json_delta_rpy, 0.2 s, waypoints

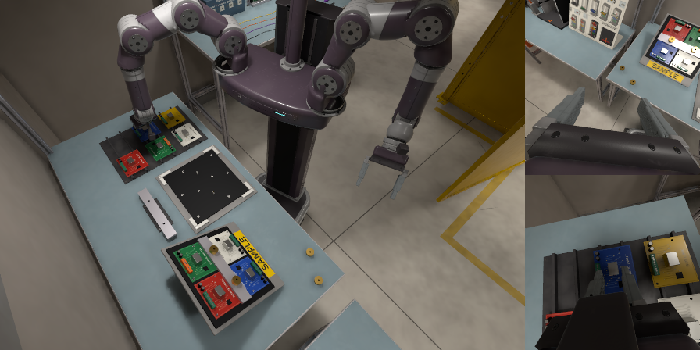R 288 -519 931, -21 -57 -80, -94 34 1, 33. L 213 444 1102, 73 8 -68, 6 -100 -5, 94. Base. Camera 787 372 1835, -49 -28 -83, -52 86 1

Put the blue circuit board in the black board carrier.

{"right": {"position": {"x": -6.5, "y": -18.5, "z": -25.9}}, "left": {"position": {"x": -0.3, "y": 0.1, "z": 0.1}}, "base": {"forward": 0.2, "left": -0.1, "turn_left": 0.0}}
